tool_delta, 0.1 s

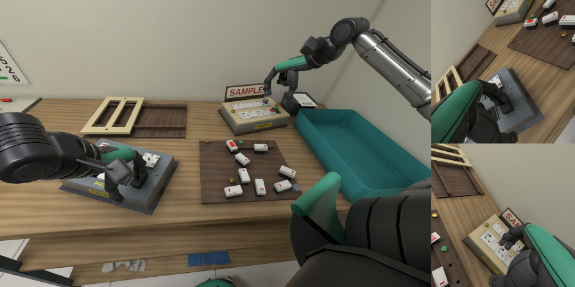R 218 243 500, 0 100 -1, -57 1 82, 55, tips 15 12 125, 24 82 125, 7 82 125, -10 40 66, -21 39 60. L -172 355 218, -1 100 -8, -22 -8 -97, 55, tips 15 -12 124, 24 -82 125, 6 -82 125, -10 -40 66, -21 -39 60. Base. Head -35 37. Camera 435, 6 68 73, 100 -8 0

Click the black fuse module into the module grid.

R499501500500500500501t500500500m500501501r500500500l500500500 L500499513499500500499t500500500m500500500r500500500l501500500 B500500500
